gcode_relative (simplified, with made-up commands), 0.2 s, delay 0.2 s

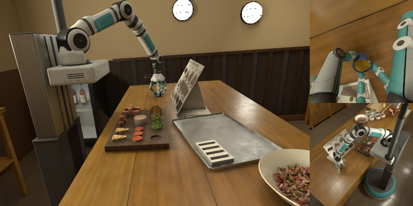R 453 459 30, 0 0 -100, 96 27 0, 41, tips 0 -28 147, 112 -37 130, 17 24 146, -17 23 147, -112 -36 130. Base. Camera 425 -957 402, 0 95 -30, 100 -2 -7

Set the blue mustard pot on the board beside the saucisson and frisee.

G91 G1 X0.0 Y-2.5 Z19.0 A0.0 B0.0 C0.0 S25.1
M100 (index) -3.2 0.7 2.4
M100 (little) 3.1 1.2 3.1
